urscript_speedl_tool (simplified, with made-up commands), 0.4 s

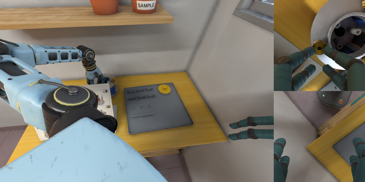R 331 305 74, 0 100 0, -85 0 53, 112, tips 19 -66 131, 19 66 131, -19 66 131, -19 -66 131. L -251 507 478, 0 100 0, 67 0 74, 13, tips 19 14 131, 19 -15 132, -19 -14 131, -19 14 131. Base. Head 49 50. Camera 1466, 0 77 64, 100 0 0

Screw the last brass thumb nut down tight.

right: speedl(in_tool([0.000, 0.000, 0.000, 0.00, 0.00, 0.00]), a=5)
right: rq_move(0)
right: set_thumb([0.000, 0.000, 0.000])
right: set_index([0.000, 0.000, 0.000])
right: set_middle([0.000, 0.000, 0.000])
right: set_ring([0.000, 0.000, 0.000])
left: speedl(in_tool([0.015, 0.036, 0.000, 0.01, 0.00, -2.07]), a=5)
left: rq_move(226)
left: set_thumb([0.000, 0.000, 0.000])
left: set_index([0.000, 0.000, 0.000])
left: set_middle([0.000, 0.000, 0.000])
left: set_ring([0.000, 0.000, 0.000])
set_base([0.000, 0.000, 0.000])
set_head([0.00, 0.00])
